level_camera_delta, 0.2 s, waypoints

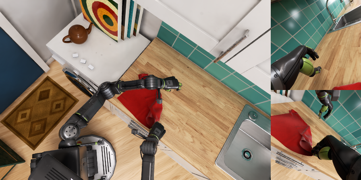R 216 1059 87, 5 100 6, 60 -8 80, 0, tips 13 45 125, 24 49 125, 3 45 125, -10 43 56, -22 42 51. L 343 1022 328, 35 93 6, -92 36 -18, 31, tips 15 -24 124, 24 -70 126, 7 -70 126, -10 -40 66, -22 -39 60. Camera 2083, 10 95 29, 99 -10 0

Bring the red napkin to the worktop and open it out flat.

R498506493499501501501t504519493i497489496m502493496r500500500l501499501 L494510486501517508501t500500500i500500500m500500500r500500500l500500500
